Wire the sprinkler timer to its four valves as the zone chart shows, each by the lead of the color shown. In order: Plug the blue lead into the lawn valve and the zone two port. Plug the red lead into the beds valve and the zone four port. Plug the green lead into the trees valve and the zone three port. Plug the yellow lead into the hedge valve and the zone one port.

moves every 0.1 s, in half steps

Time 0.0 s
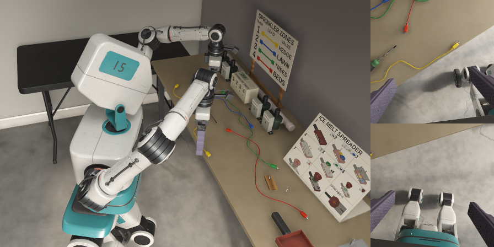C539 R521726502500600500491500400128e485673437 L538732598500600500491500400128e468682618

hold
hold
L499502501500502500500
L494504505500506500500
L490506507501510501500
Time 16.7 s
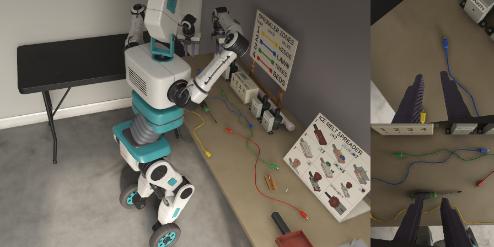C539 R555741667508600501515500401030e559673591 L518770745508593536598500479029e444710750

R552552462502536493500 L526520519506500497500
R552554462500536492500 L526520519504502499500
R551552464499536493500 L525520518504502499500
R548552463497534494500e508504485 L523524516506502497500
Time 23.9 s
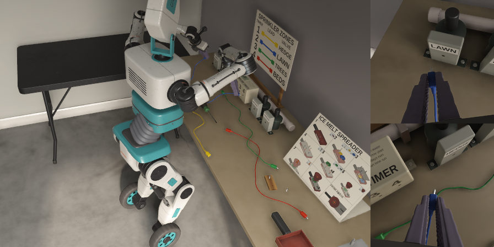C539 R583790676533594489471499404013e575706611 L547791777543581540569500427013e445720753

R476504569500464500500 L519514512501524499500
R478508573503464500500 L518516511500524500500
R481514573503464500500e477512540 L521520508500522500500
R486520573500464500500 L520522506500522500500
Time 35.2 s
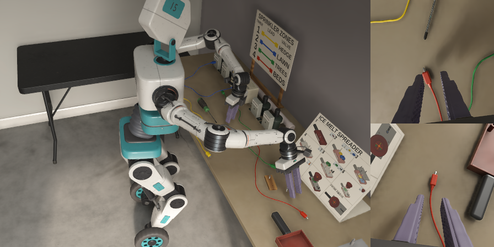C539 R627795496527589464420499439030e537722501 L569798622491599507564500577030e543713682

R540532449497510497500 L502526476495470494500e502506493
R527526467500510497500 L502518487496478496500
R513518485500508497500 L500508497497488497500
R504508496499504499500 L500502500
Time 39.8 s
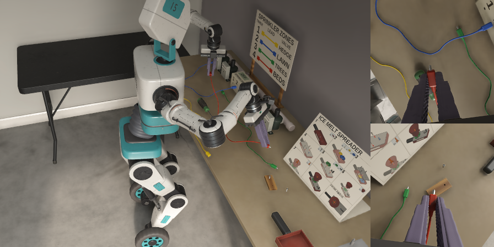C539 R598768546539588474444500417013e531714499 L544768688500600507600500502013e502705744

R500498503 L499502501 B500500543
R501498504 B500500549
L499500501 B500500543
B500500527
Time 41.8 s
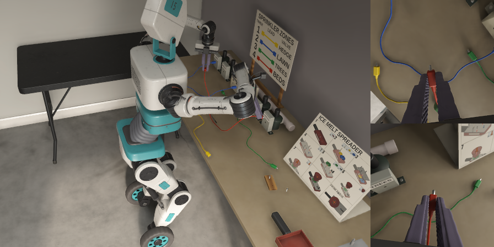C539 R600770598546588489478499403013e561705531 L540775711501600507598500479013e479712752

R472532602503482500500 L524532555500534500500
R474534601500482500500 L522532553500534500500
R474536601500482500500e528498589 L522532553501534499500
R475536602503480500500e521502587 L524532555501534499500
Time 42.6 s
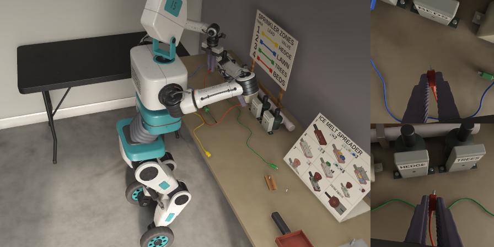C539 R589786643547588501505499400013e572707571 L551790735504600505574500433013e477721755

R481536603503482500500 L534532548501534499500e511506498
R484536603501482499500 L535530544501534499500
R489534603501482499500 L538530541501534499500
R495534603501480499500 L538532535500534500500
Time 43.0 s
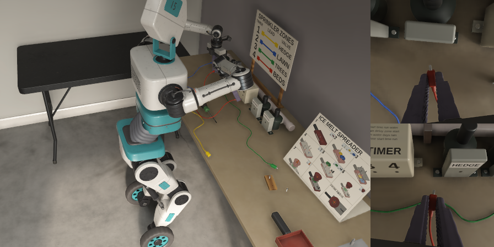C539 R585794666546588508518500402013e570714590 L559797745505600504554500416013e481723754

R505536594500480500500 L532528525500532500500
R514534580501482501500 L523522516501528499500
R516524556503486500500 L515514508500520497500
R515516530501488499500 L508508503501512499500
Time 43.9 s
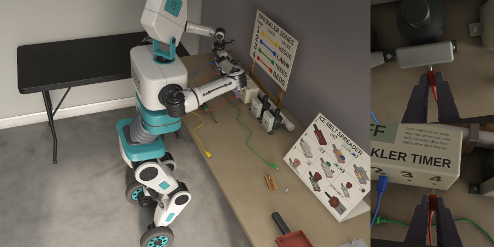C539 R588802686544588516533500406013e566722603 L565803750507600503534501406013e486726753

R511498506 L510500505500500497500
R514500506 L513500505500500497500
R514500506 L515500505
R514500506 L515500505
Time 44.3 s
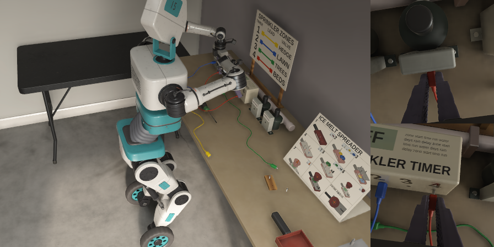C539 R590802687544589515533500406013e566723604 L567803751508600503534500406013e487726752

R514500506 L514498506501500499500
R517500506 L520500506
R521500508503500497500 L521500508502500496500
R524500508 L524502508
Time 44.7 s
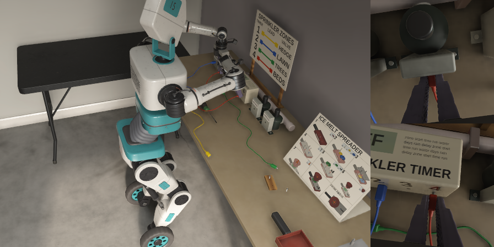C539 R591802687543589515533500406013e566724605 L568803751507600503534500406013e489727751

R528500509503498494500 L528502509
R532500511 L528502509502500493500
R531500512503500494500 L529502511
L531502510
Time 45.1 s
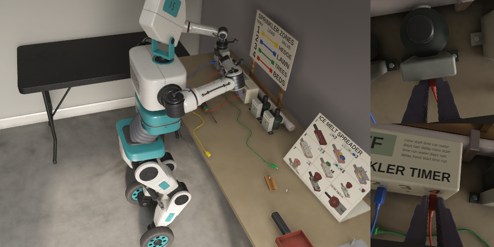C539 R592802688543589515534500406013e565724605 L569803751507600503533500406013e491727750

hold
hold
R525500509 L525502509
R520500506 L520502506502500493500
R513500505503500497500 L514502503
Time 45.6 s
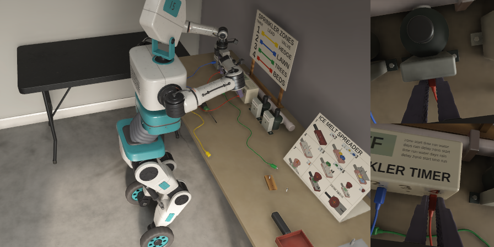C539 R592802688544589515533500406013e566724605 L569803751507600503533500406013e490727751

R508500503 L508502503
R503500500 L503500500502500496500
R499500499 L499500499500500497500
hold
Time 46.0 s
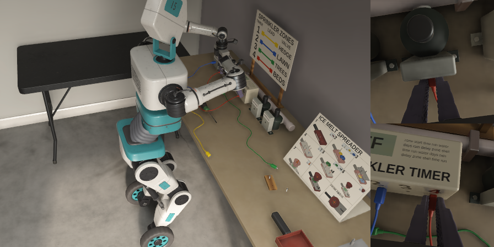C539 R592802688544588516533500406013e566723604 L569803751508600503533500406013e489727752

L499500499
hold
hold
R499500499499500501512 L499500499500500500512
R500500500499500501517 L501500499500500500517
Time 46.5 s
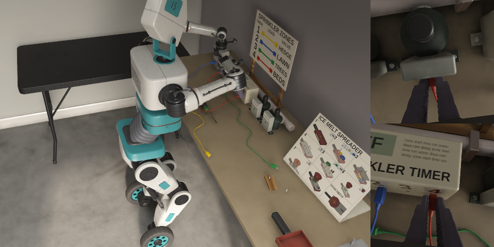C539 R592802688544588516534500406013e566723604 L569803751509600503533500406013e488727752

hold
L500500500
hold
R500496500 L500498500
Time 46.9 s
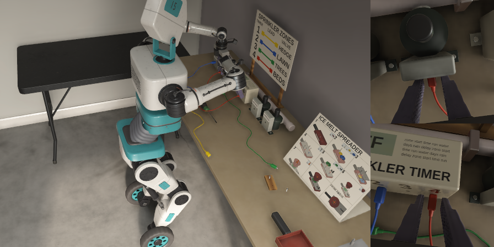C539 R592802688544588516533500406030e566723604 L569803751509600503533500406030e488727752

R499480496500502500500 L499484499500496500500
R498466483500506500500 L496468493500492500500
R493464449500516503500 L492464477500482497500e489478502
R493472413498524504500 L490472460502470496500
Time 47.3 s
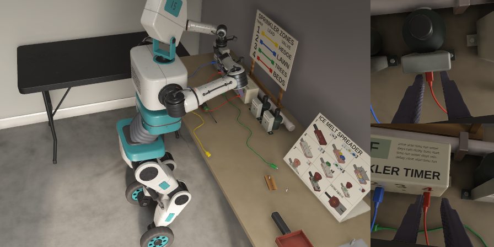C539 R591796682544589513528500404030e567719600 L568798749510599504540500408030e487724752

R501484392500526503500 L492482439503466494500
R508496388500524503500 L497490423504466496500
R514502386498524504500e517480421 L504496417503464497500
R518502387498524504500 L509498413502464496500
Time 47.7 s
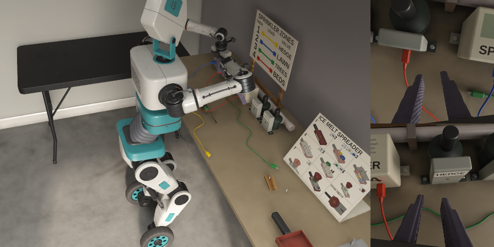C539 R592794661544589506512501401030e572713583 L567795735511599509560500420030e489721751

R519502389498522504500 L514500413503464494500
R522502389498522504500 L517500413504464496500e558484465
R524502390498522504500 L517500413503464497500e562482458
R524500390498522504500 L519500414503466497500
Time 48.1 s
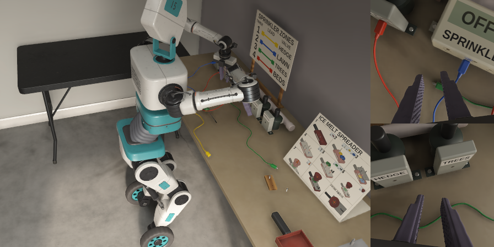C539 R597794637542591499495501400030e573712563 L571795716511598516580500440030e501718743

R525500392498522504500 L520500416504466496500
R525502392500522503500 L521500414506464497500
R525502392500522503500 L521500414504464499500
R526500393500522503500 L521500414503464497500
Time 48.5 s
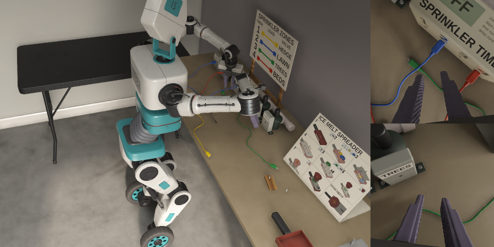C539 R602794612539592492478501402030e570713543 L575795697508597522593501464030e516716729

R526500393500522503500 L520498416504466496500
R525500392499522501500e466506428 L519500414506466497500
R525500392499522501500 L519502414506466500500
R523502393500522503500 L517504416506466500500
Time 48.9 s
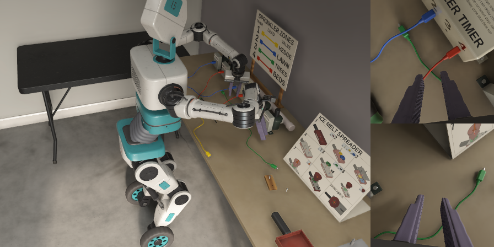C539 R609794585535593485460501408030e562716525 L580795675501596528600501493030e528717710

R523506393500522503500 L515508423504466499500
R522510395500522503500 L511512435504466499500
R517520407500524503500 L506516454506468500500
R514530424500526503500 L502518470506472500500
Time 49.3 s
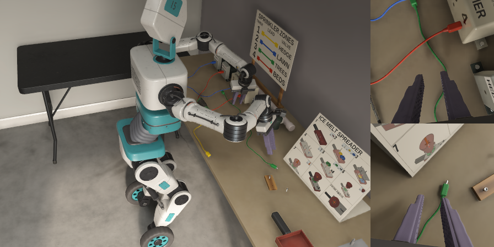C539 R614797563529594481445500417030e554721513 L582797661493594532598501520030e534722691

R509526454501520501500 L502514487503480500500
R503518483501512501500 L500508497501488499500
R500508497500506500500
hold
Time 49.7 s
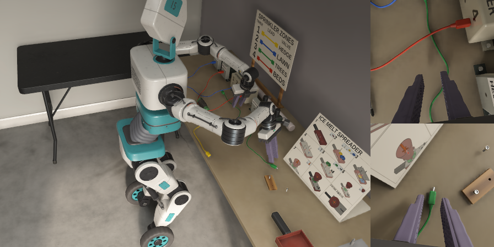C539 R615801556526594479436500423030e553723512 L582799659490594533595500530030e535724687

L500500500500500500500
hold
R500502500
R504514496e503498503
R509530492500502500500e505500506
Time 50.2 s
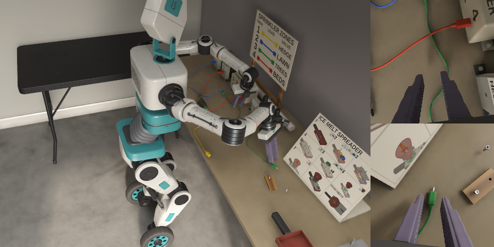C539 R615803556526594478436500423030e553723512 L582799659490594533595500530030e535724687

R509540495
R503542497500500500478
R501528499
R501512499
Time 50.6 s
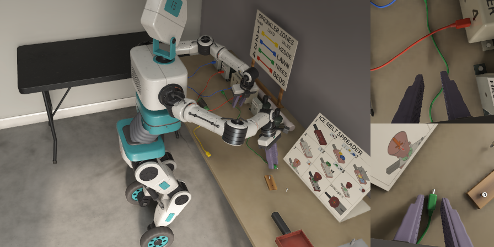C539 R616810555526594478435500424030e555725513 L582799659490594533595500530030e535724687

R500504500
hold
R500500500500500500493
R500500500500500500494
R500500500500500500494
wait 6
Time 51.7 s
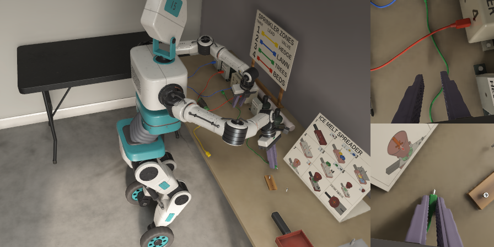C539 R616811555526594478435500424013e555725513 L582799659490594533595500530030e535724687

R500480500
R499456499500502500500
R500428492500504500500
R505408479500506500500
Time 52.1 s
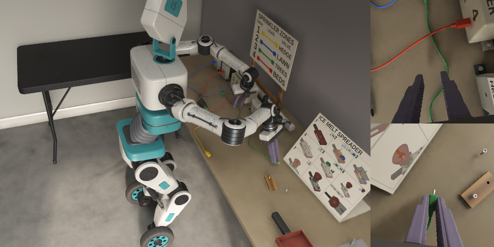C539 R617799554526594478434501425013e553723512 L582799659490594533595500530030e535724687

R507408455499508501500
R511418432499508501500
R513428420500506500500
R516434414500506500500e471496478
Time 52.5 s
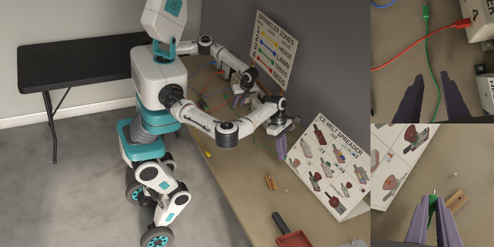C539 R619781538525594477430501428013e546722506 L582799659490594533595500530030e535724687

R517438410497506500500e477494484
R516442409497506500500
R514450413497506500500
R514458421499506499500
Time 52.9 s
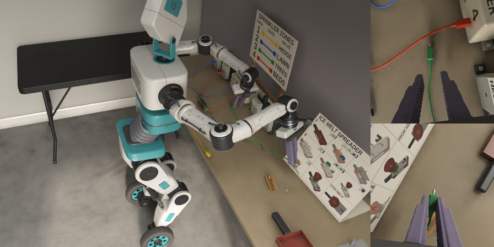C539 R622769519523594476427500432013e541721503 L582799659490594533595500530030e535724687

R510472444499506499500
R507482466
R503492483
hold
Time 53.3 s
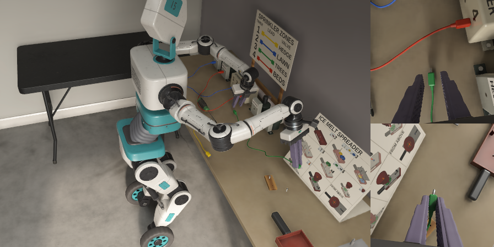C539 R624765512523594475426500433013e541721502 L582799659490594533595500530030e535724687

R500500500500502500500
hold
hold
L499514499500504500500
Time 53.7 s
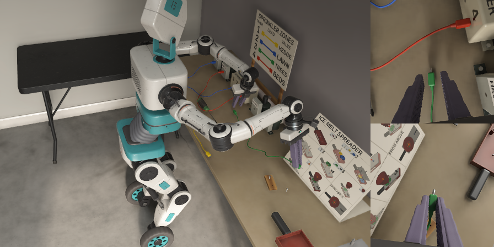C539 R624765512523594475425500434013e541721502 L583799659490594533595500530030e535724687

L496532496500510500500
L496546496500510500500
L497552497500506500478
L497540497
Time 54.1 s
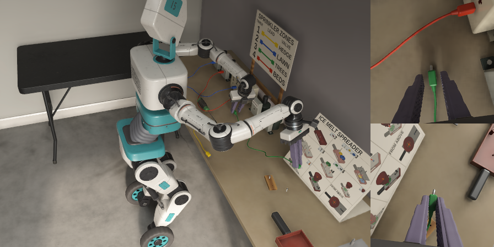C539 R624765512523594475425500434013e541721502 L582810658491594533597500524030e535728687

L500518500
L500506500
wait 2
L500500500500500500494
L501500501500500500494
hold
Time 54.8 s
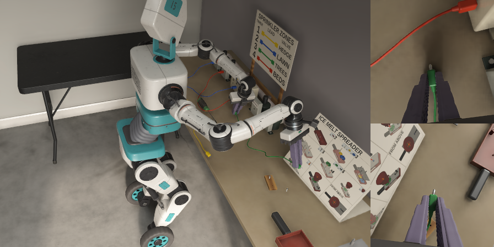C539 R624765512523594475425500434013e541721502 L582811658492594533597500524013e536730687

L500500500
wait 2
R500500511500494500500 L499480501500502500500
R498502527500486500500 L501460504500508500500
R491506555500476500500 L501444513500520500500e495456518
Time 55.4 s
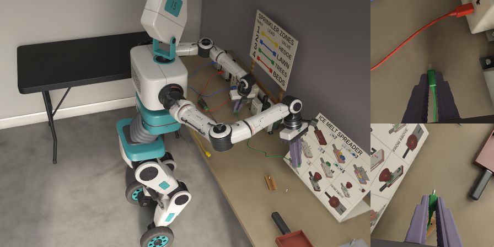C539 R623766515524594476429500430013e541721502 L582807658493594534598500521013e535727688

R487512580500470500500 L501436521500530500500
R483518596500470500500 L498440530500534500500
R481524603501472501500e511490509 L496450537499536501500
R480532601501472501500e512488510 L493460539500536503500
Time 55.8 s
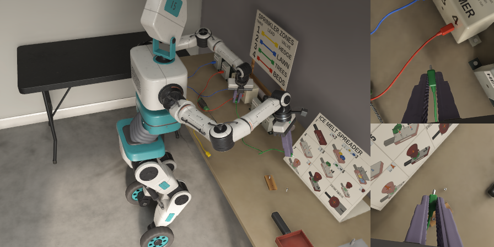C539 R620770535529594481446500416013e542721503 L581794665502594534600499496013e532716698

R478534600501472501500 L492468541501536501500
R477534598501472501500 L490478539500536500500
R478534600503472500500 L490486539500536500500
R478534600503472500500 L492492541500536500500
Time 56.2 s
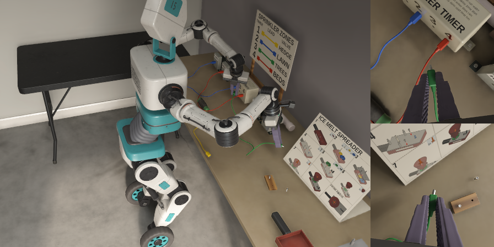C539 R615776554532594487463499407013e546719507 L579789672510594532596500471013e526711711

R478534600500474500500e533482532 L490498539501536501500
R478534600500474500500 L490500539501536501500
R480534598501472501500 L493502539500536500500
R481534600503472500500 L496506539500536500500
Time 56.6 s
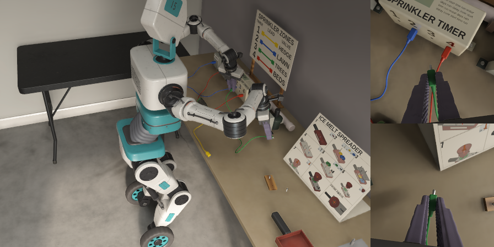C539 R610785579534594494486499401013e555716516 L577788682520594528582500442013e519711723

R484534600503472500500 L500512541501536501500
R485536601501472501500e542490559 L507520540501536501500
R488534601500472500500e543492569 L513528537499536501500
R495534600501474499500e540500572 L519536535500538500500
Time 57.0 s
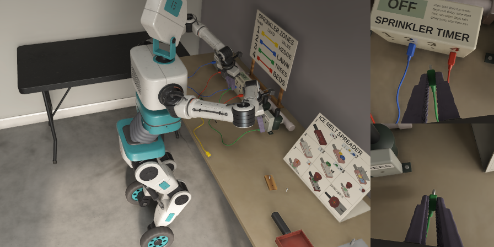C539 R606793602534594502507499400013e565714530 L579792691526594521562500422013e513714732

R502534599503474500500 L522540529499538499500
R511534585503472500500 L521538519499534499500
R517532569501472499500 L517532512500530500500
R516522543501478499500 L511520506501522499500
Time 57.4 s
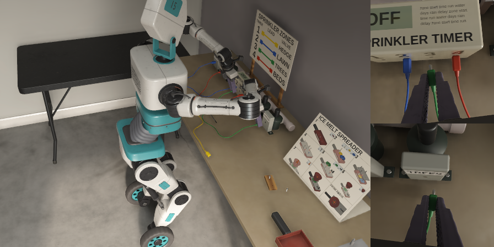C539 R608801621533594509528500404013e571717544 L583801696531594513539500408013e509720738

R511512520500486500500 L508512503501512499500
R505504506
R501500501
hold
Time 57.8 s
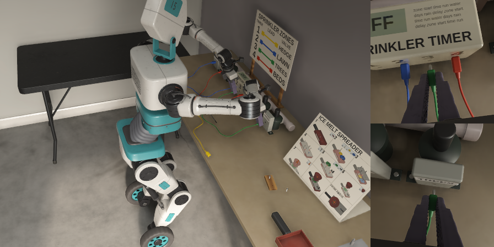C539 R610802624532594511534500406013e572718546 L584802696533594512534500406013e509721738

hold
R506500503 L504498502
R511500506 L508498503
R512500508 L513500505
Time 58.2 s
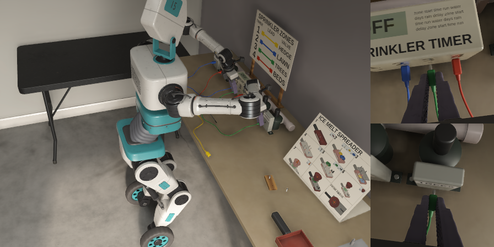C539 R611802625532594511533500406013e572718547 L585802697532594512534500406013e509721738

R513500505 L515500505
R514500503 L514500506
R515500505501500499500 L514500506
R520500506 L518500508500502497500
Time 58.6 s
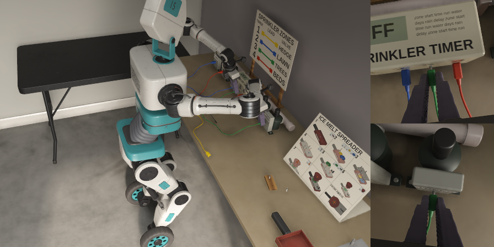C539 R613802625531594511533500406013e573719548 L587802697531594512534500406013e510721737

R521500508502500496500 L524500508
R525500509 L527500508
R529500511 L529500511502500493500
R534500512504500493500 L534500512
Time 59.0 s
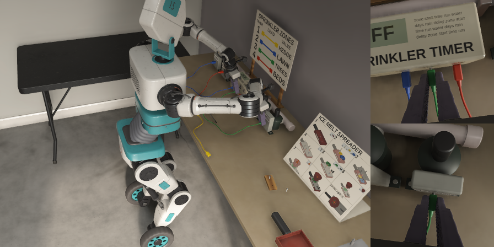C539 R614802626531595510533500406013e573719549 L588802698531595511533500406013e511722736

R535500514 L536500513
L532500511503500492500
R531500512
hold
L532500511500500492500
R529500511
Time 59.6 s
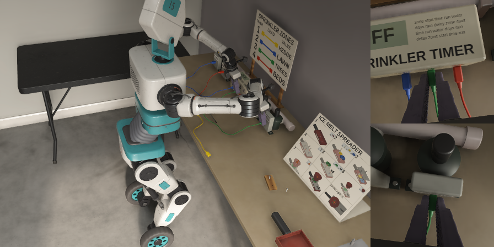C539 R614802626531595510533499406013e573719550 L588802698531594512534501406013e511722736

R525500509 L528500509
R521500508503500494500 L521500508502500493500
R514500506 L515500505500500494500
R508500503 L508500503
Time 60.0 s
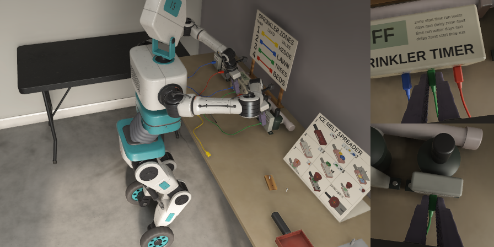C539 R614802626532594511533500406013e573719549 L588802698531594512534500406013e511722736

R503500503503500497500 L503500500
R497500500 L499498499500500497500
L497498500
hold
